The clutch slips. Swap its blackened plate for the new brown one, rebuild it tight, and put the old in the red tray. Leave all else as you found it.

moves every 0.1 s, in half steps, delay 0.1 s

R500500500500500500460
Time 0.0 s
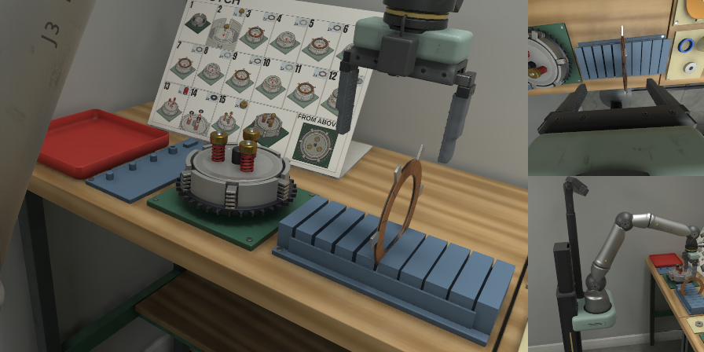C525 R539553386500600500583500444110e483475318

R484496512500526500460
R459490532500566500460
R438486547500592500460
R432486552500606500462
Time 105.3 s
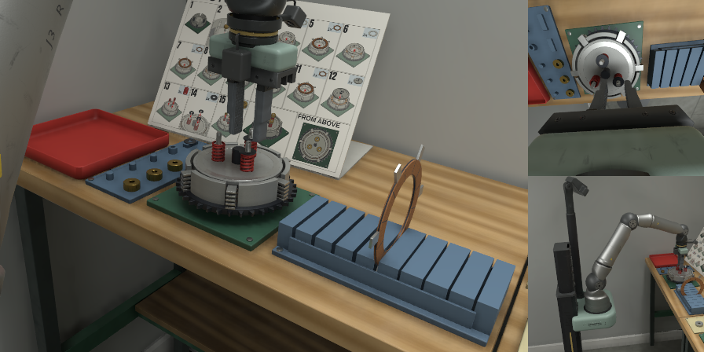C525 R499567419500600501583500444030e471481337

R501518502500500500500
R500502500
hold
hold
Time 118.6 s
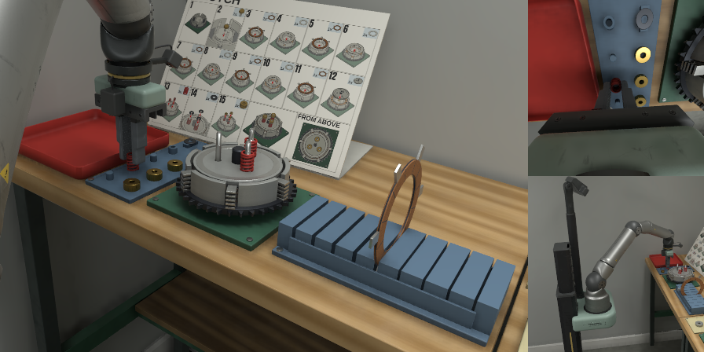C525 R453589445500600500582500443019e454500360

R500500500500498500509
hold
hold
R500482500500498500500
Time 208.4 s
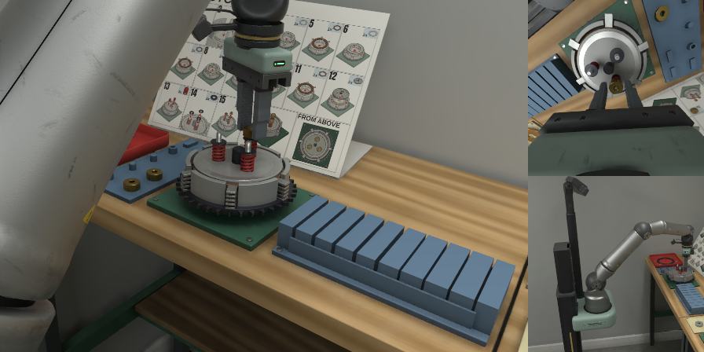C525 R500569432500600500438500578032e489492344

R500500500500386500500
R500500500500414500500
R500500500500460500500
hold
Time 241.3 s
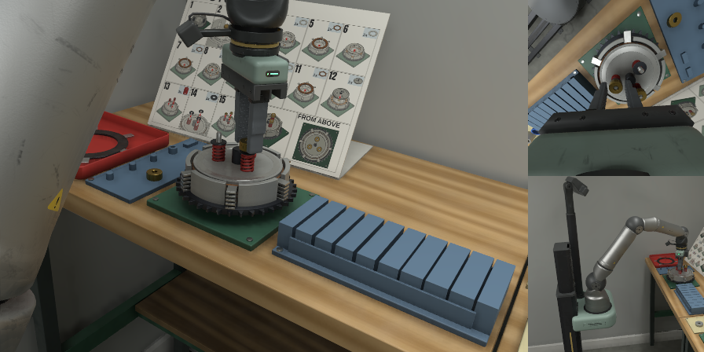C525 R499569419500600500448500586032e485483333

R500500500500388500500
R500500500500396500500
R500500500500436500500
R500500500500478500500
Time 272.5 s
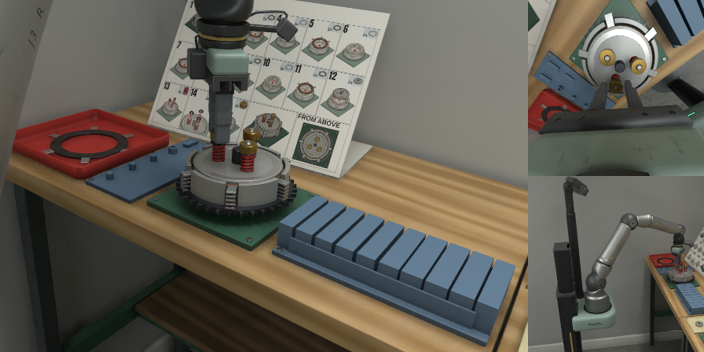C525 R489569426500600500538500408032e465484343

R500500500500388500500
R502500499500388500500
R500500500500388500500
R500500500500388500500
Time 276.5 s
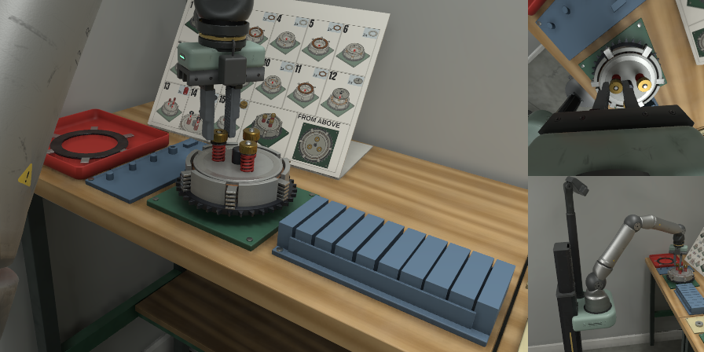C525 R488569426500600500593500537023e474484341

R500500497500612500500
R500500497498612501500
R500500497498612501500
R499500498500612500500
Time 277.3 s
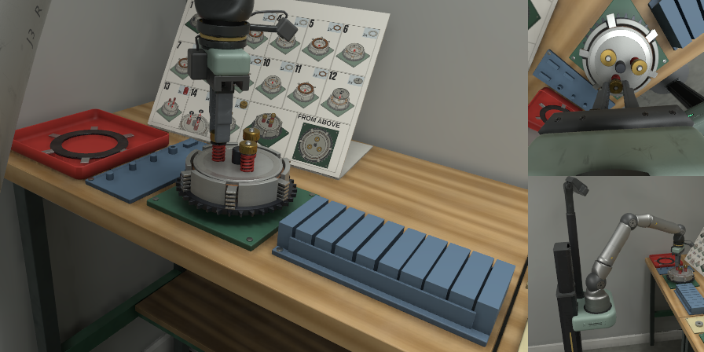C525 R489569426500600500520500402023e464484343

R499500498500612500500
R499500498500612500500
R499500498500614500500
R500500500500614500500
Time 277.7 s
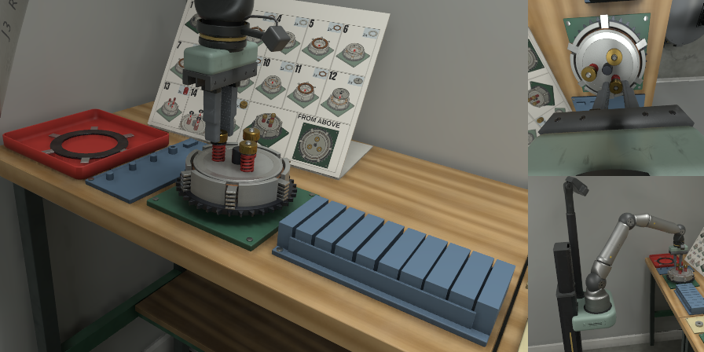C525 R489569426500600500438500422023e459485344

R500500500500612500500
R500500500500612500500
R500500500500612500500
R500500500500604500500
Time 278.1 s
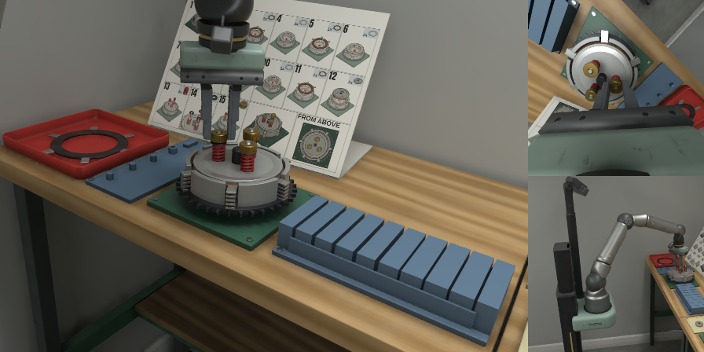C525 R489569426500600500400500497023e453486346

R500500500500564500500
R500500500500522500500
hold
hold
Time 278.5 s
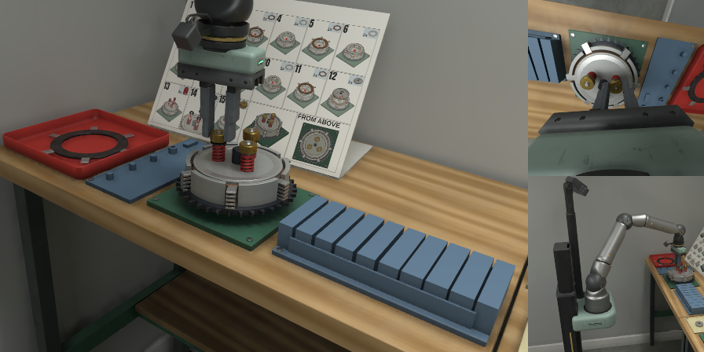C525 R488569426500600500407500537023e450487347

R500500500500500500510
R500500500500500500509
R500500500500490500500
R500500500500450500500
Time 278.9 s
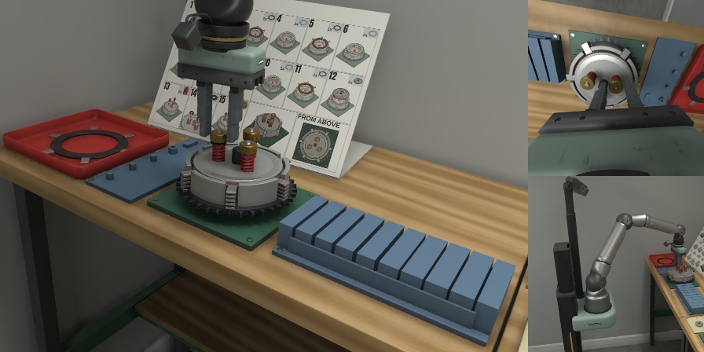C525 R488569426500600500407500536032e450487347

R500500500500410500500
R500500500500392500500
R500500500500386500500
R500500500500386500500
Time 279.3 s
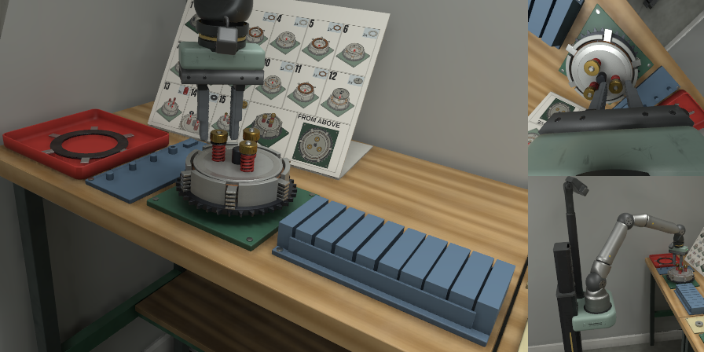C525 R488569426500600500405500468032e454486346

R500500500500388500500
R500500500500388500500
R502500499500388500500
R502500499500388500500
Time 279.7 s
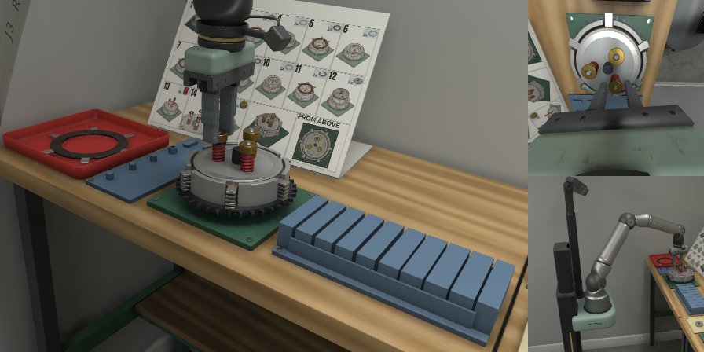C525 R488569426500600500464500407032e459485344

R500500500498388501500
R498500501498388501500
R500500500500388500500
R500500500500386500500
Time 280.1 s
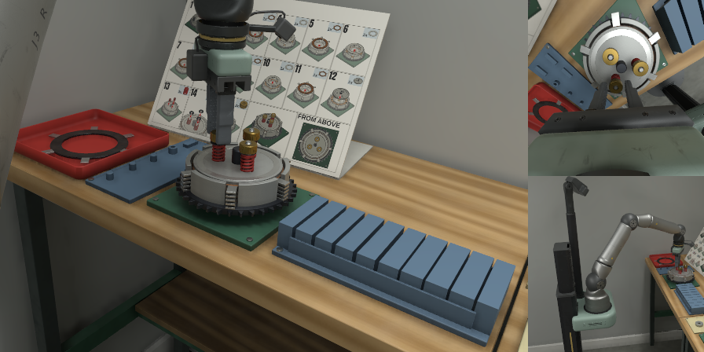C525 R488569426500600500548500412032e465484343

R500500500500386500500
R501500502500388500500
R500500500500388500500
R500502500500388500500
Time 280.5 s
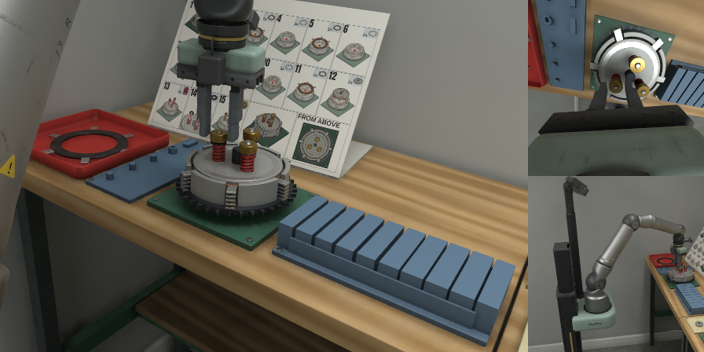C525 R488569426500600500598500480032e470484341

R500500500500388500500
R500500500500388500500
R500500500500388500500
R502500499500386500500
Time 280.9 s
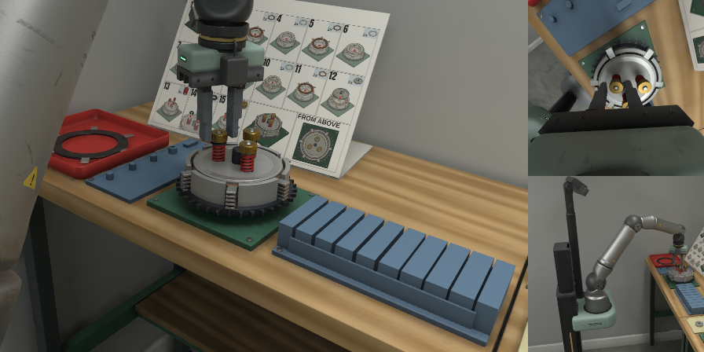C525 R488569426500600500578500562032e475484340

R500500500500386500500
R500500500500388500500
R500500500500388500500
R500500500500388500500
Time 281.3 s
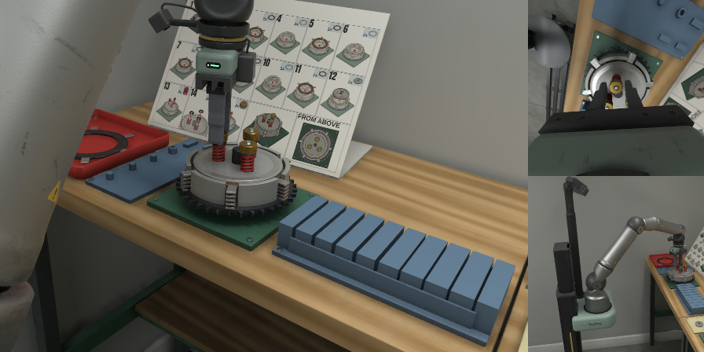C525 R489569426500600500502500600032e481485339

R500500500500388500500
R500500500500388500500
R500500500500386500500
R500500500500388500500e520510498
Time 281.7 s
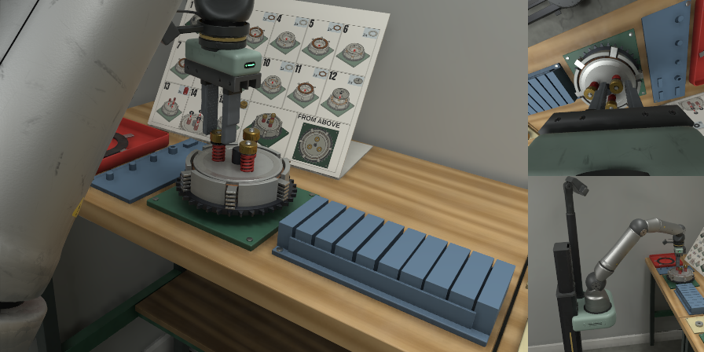C525 R489569426500600500425500566032e487487338

R500500500500396500500
R500500500500436500500
hold
R500500500500498500500
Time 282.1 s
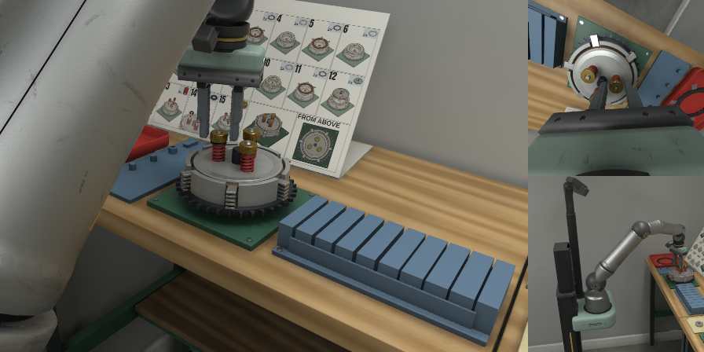C525 R489569426500600500401500511032e491489338

hold
R500500500500500500468
hold
hold
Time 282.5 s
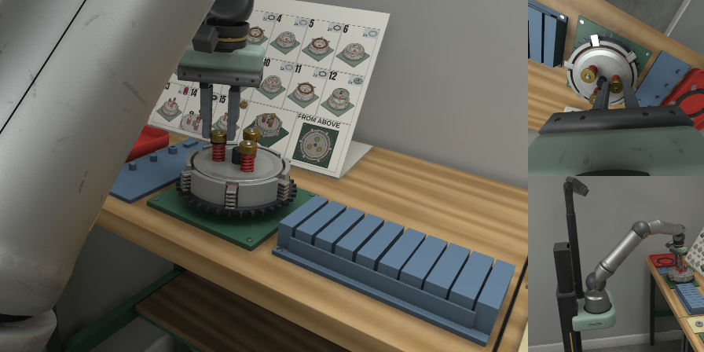C525 R489569426500600500401500510024e491489338

hold
R500500500500508500500
R500500500500548500500
R500500500500592500500
R500500500500610500500
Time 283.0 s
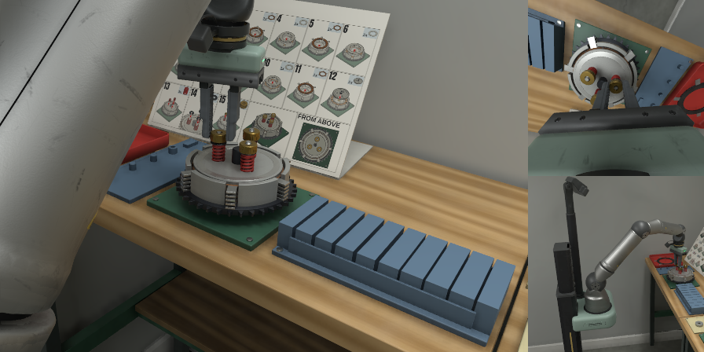C525 R489569426500600500404500526024e490489338

R500500500500612500500
R500500500500612500500
R500500500500614500500
R500500500500612500500
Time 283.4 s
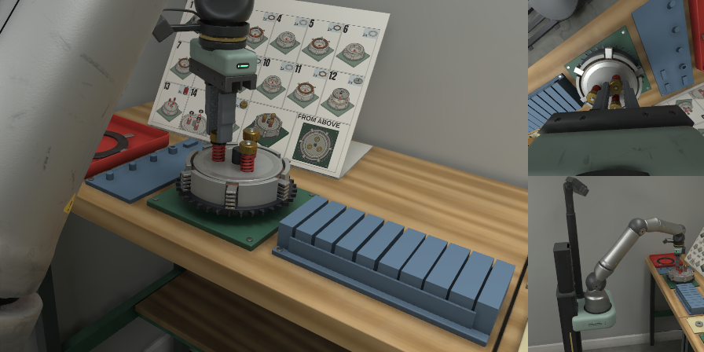C525 R488569426500600500457500590024e484487339

R500500500500612500500
R500500500500612500500
R500500500500614500500
R500500500500614500500
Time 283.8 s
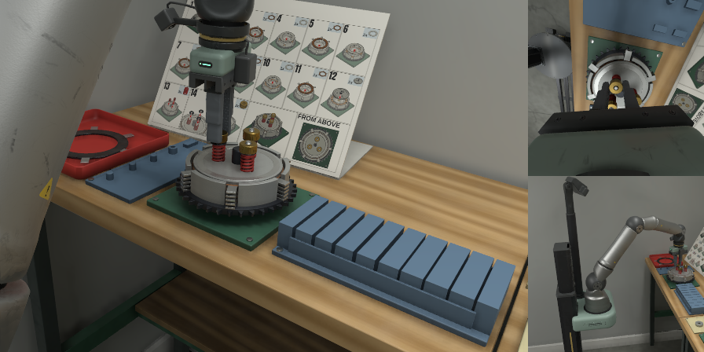C525 R488569426500600500541500591024e478485340

R502500499500612500500
R500500500500612500500
R499500498500612500500
R499500498498612501500
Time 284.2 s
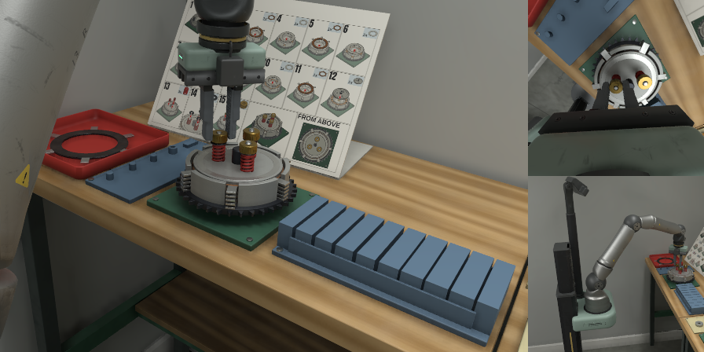C525 R489569426500600500596500526024e473484341

R499500498498614501500
R499500498500612500500
R499500498500612500500
R499500498498612501500
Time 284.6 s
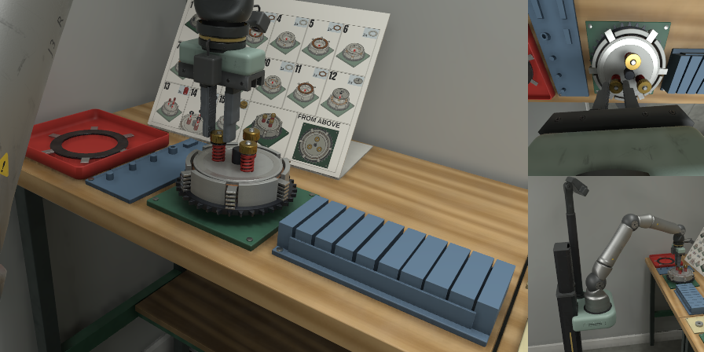C525 R489569426500600500582500443024e468484342

R499500498498614501500
R499500498500614500500
R499500498500612500500
R499500498500612500500
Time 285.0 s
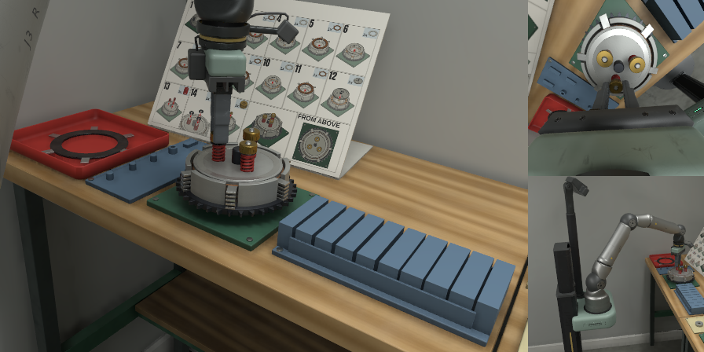C525 R489569426500600500509500400024e463484343

R500500500500612500500
R500500500500614500500
R500500500500614500500
R500500500500612500500
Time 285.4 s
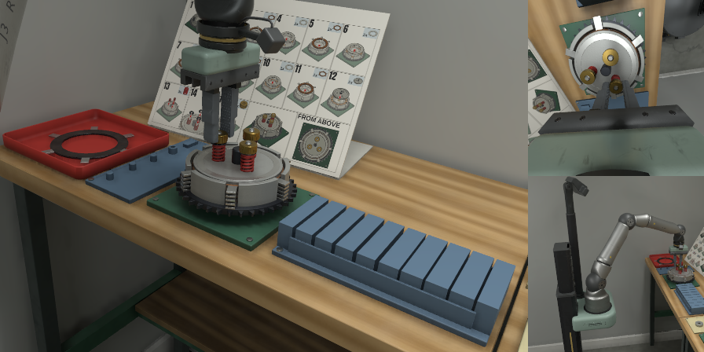C525 R489569426500600500430500429024e457485345

R500500500500612500500
R500500500500612500500
R500500500500604500500
R500500500500564500500
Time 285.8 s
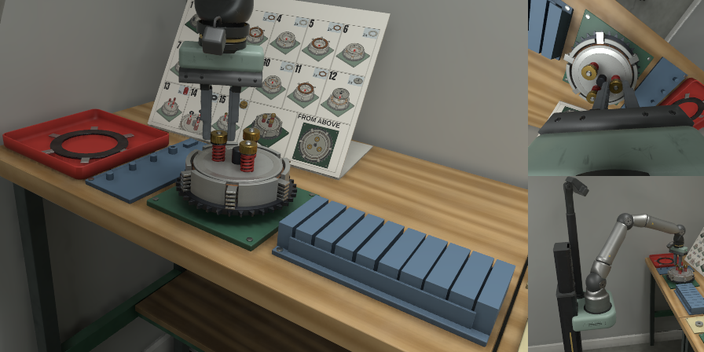C525 R489570426500600500400500508024e452487347

R500500500500522500500
hold
hold
R500500500500500500510
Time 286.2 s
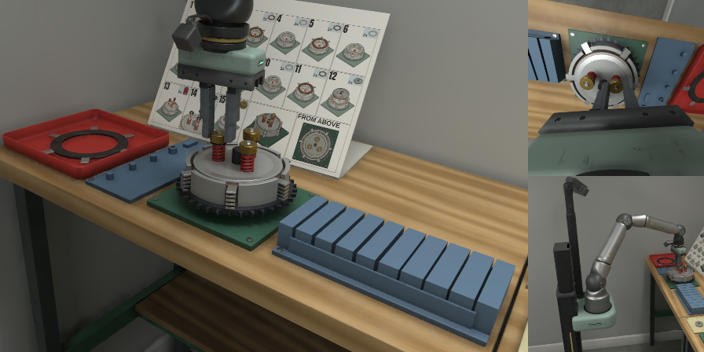C525 R489570426500600500407500536024e450487347

R500500500500500500508
hold
hold
R500500500500474500500
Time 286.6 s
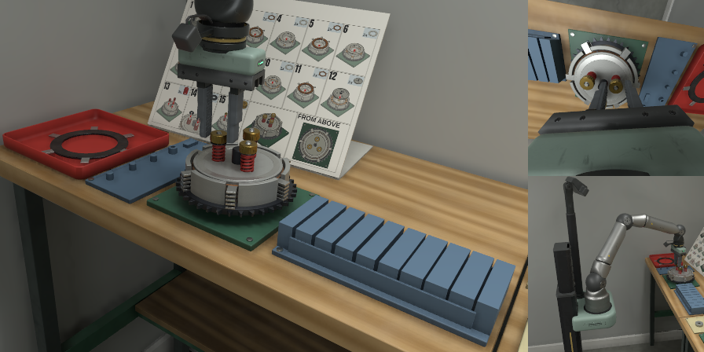C525 R489570426500600500407500536032e450487347

R500500500500428500500
R502500499500396500500
R500500500500388500500
R500500500500388500500
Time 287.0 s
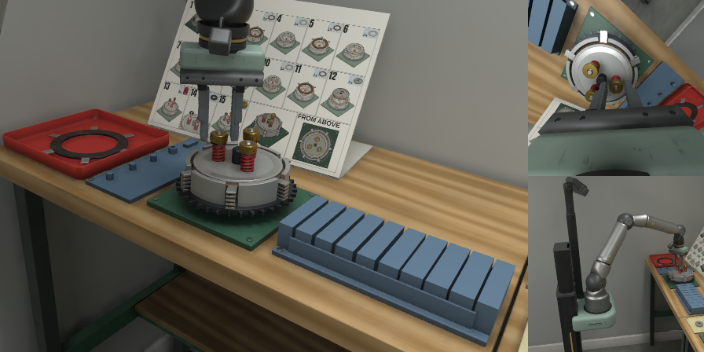C525 R489570426500600500402500478032e453486346

R500500500500388500500
R500500500500388500500
R500500500500388500500
R500500500500388500500
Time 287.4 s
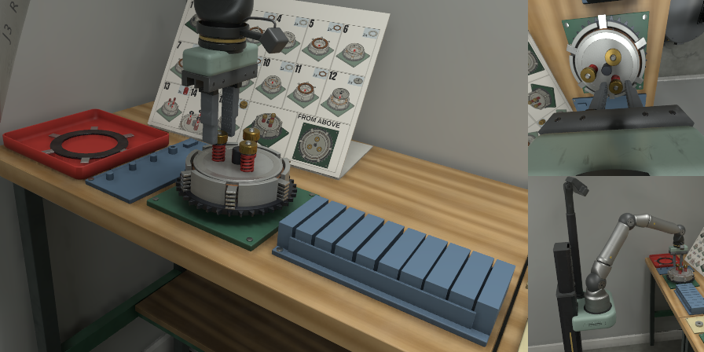C525 R488570426500600500453500411032e459485344

R500500500500386500500
R500500500498388501500
R500500500498388501500
R500500500500388500500
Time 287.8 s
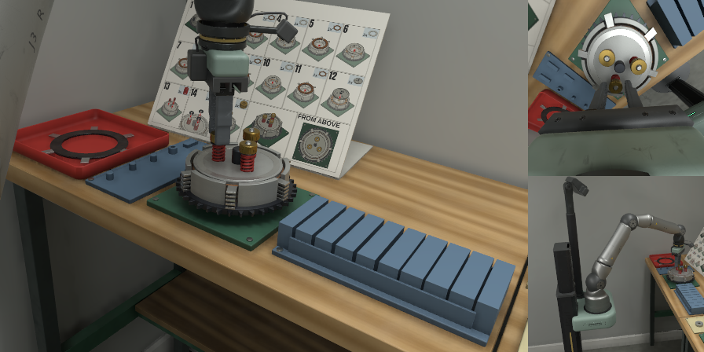C525 R489570426500600500538500407032e464484343

R500500500500388500500
R500500500500388500500
R500502500500386500500
R499500498500386500500
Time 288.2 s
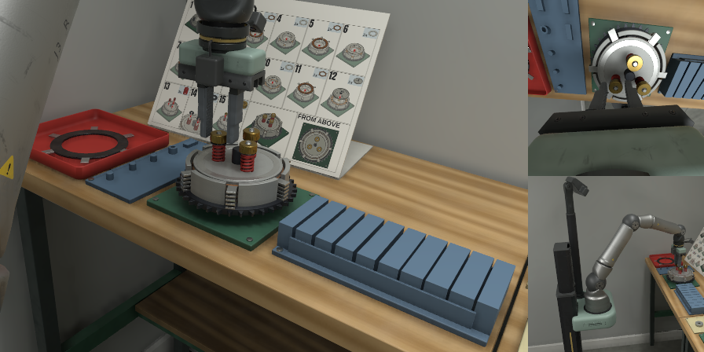C525 R489570426500600500595500470032e469484342

R500500500500388500500
R500500500500388500500
R500500500500388500500
R500500500500388500500
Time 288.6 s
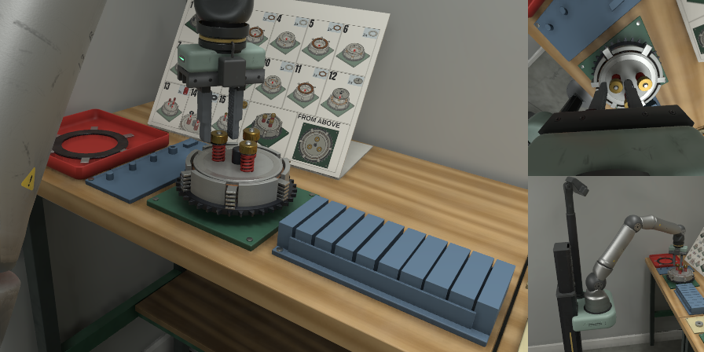C525 R488570426500600500584500554032e475484340

R500500500500388500500
R500500500500388500500
R500500500500388500500
R500500500500386500500
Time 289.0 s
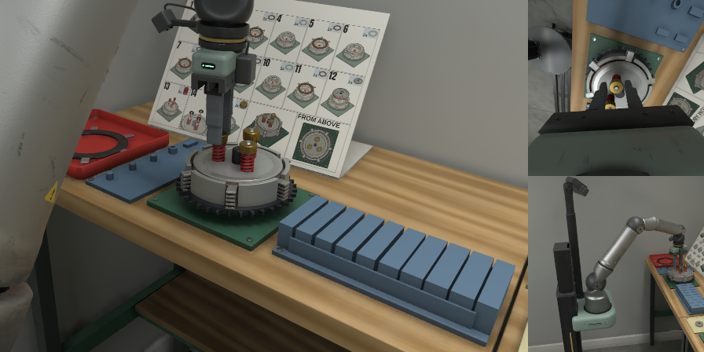C525 R489570426500600500513500599032e480485339

R500500500500388500500
R500500500500388500500e519506499
R500500500500388500500
R500500500500388500500
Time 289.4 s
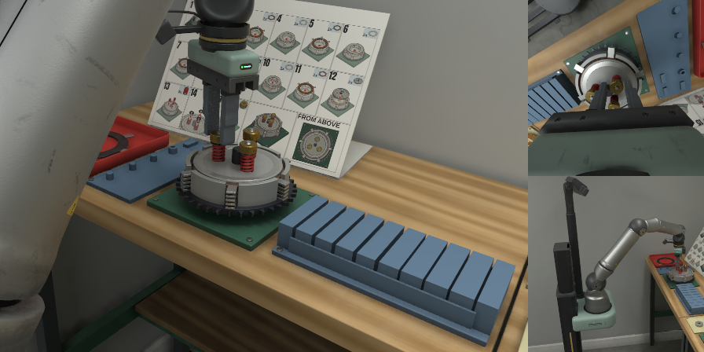C525 R488569426500600500432500574032e486487339

R500500500500388500500
R500500500500412500500
R500502500500460500500
R500500500
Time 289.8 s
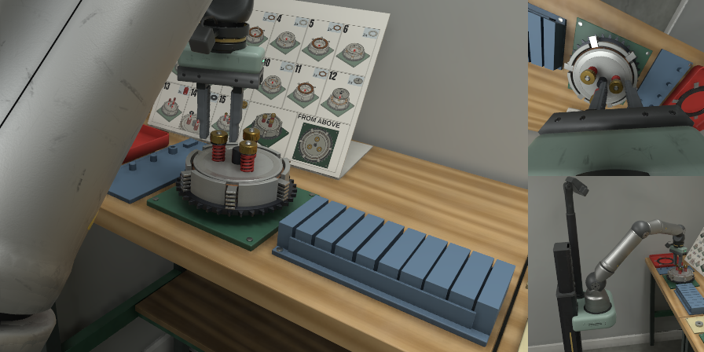C525 R489570426500600500401500511032e491489338

R500500500500500500500
hold
R500500500500500500468
hold
hold
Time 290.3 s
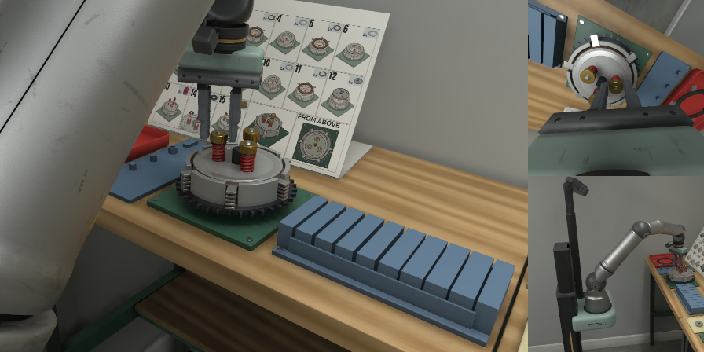C525 R488570426500600500401500510023e491489338

hold
R500500500500526500500
R500500500500574500500
R500500500500604500500
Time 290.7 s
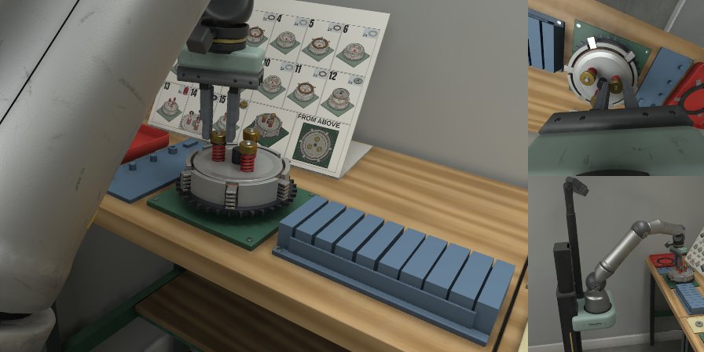C525 R488570426500600500404500526023e491489338

R500500500500610500500
R500500500500612500500
R500500500500612500500
R500500500500614500500
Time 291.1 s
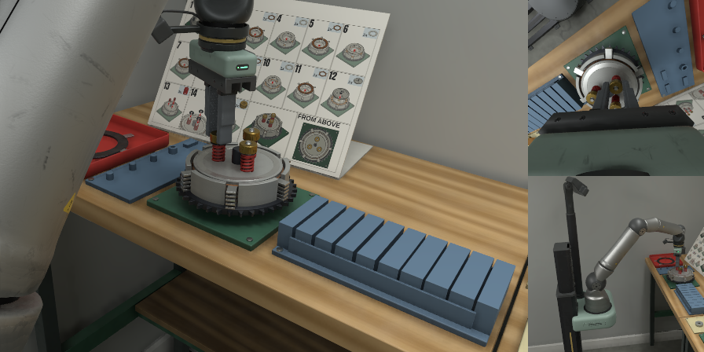C525 R488570426500600500457500590023e485487339

R502500499500614500500
R502500499500612500500
R502500499500612500500
R502500499499612498500
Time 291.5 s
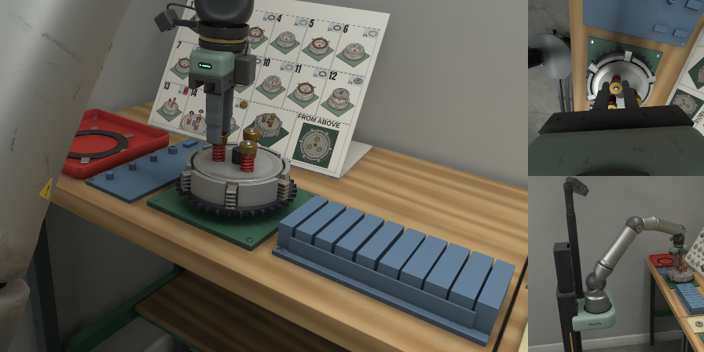C525 R488570426500600500542500591023e479485340

R502500499499614498500
R500500497500614500500
R500500497500612500500
R500500497500612500500
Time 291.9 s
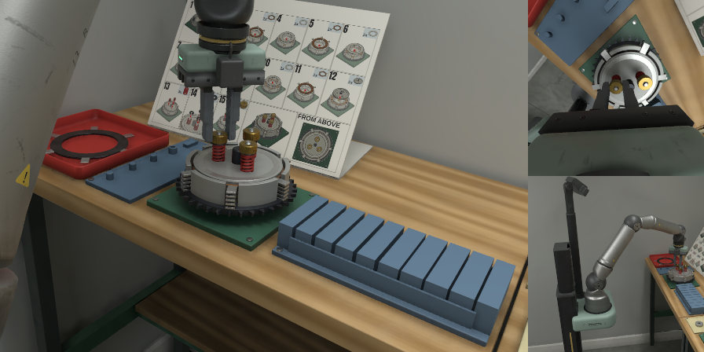C525 R488570426500600501596500526023e473484341

R500500497498612501500
R500500497498612501500
R500500497498614501500
R499500498498614501500
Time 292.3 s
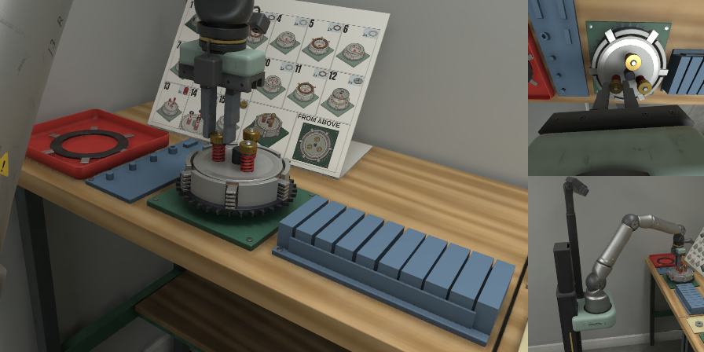C525 R489570426500600501582500443023e468484342

R499500498498612501500
R499500498500612500500
R499500498500612500500
R499500498500612500500
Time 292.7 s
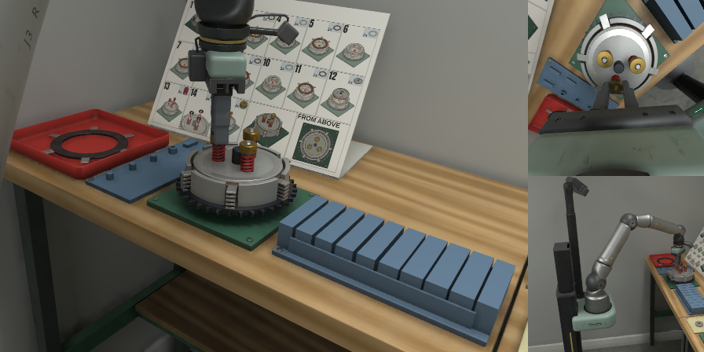C525 R489570426500600500509500400023e463484343

R499500498500612500500
R499500498500612500500
R499500498500612500500
R500500500500614500500
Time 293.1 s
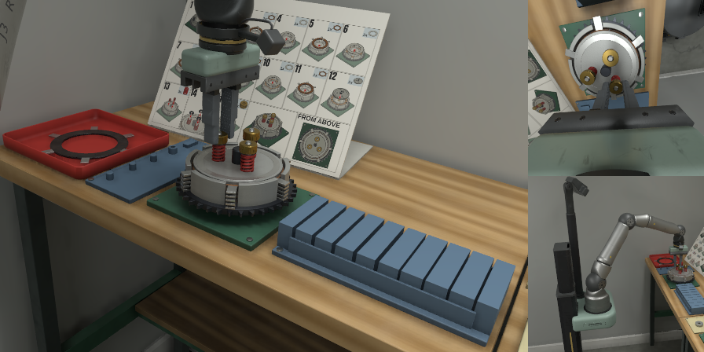C525 R489570426500600500430500429023e458485345

R500500500500614500500
R500500500500612500500
R500500500500612500500
R500500500500588500500
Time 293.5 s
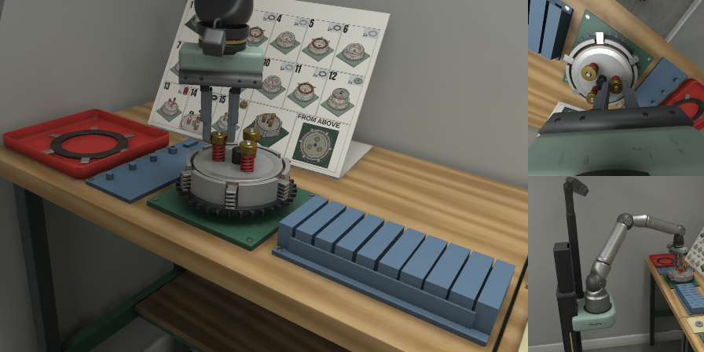C525 R489570426500600500400500508023e452487347

R500500500500542500500
hold
hold
R500500500500500500513
